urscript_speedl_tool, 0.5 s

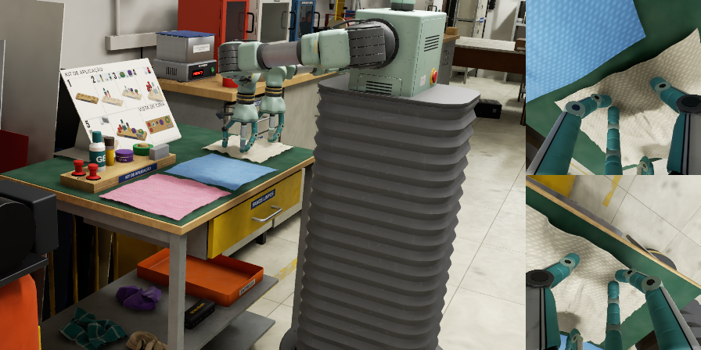R 61 552 2141, 0 100 0, 88 0 -48, 41, tips 0 -62 148, 10 6 147, -10 6 147. L -31 552 1988, -1 100 0, -88 -1 48, 45, tips 0 67 147, 10 -6 147, -11 -6 147. Base. Camera 1382, 2 31 95, 100 -6 0

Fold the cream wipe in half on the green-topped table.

speedl(in_tool([0.000, 0.000, 0.016, 0.00, 0.00, 0.00]), a=5) # right
rq_move(177) # right
set_thumb([0.000, -0.002, -0.001]) # right
set_index([0.000, 0.000, 0.000]) # right
set_middle([0.000, 0.000, 0.000]) # right
speedl(in_tool([0.000, 0.001, 0.016, 0.00, 0.00, 0.00]), a=5) # left
rq_move(175) # left
set_thumb([0.000, 0.000, 0.000]) # left
set_index([0.000, 0.000, 0.000]) # left
set_middle([0.000, 0.000, 0.000]) # left
set_base([0.000, 0.000, 0.000])
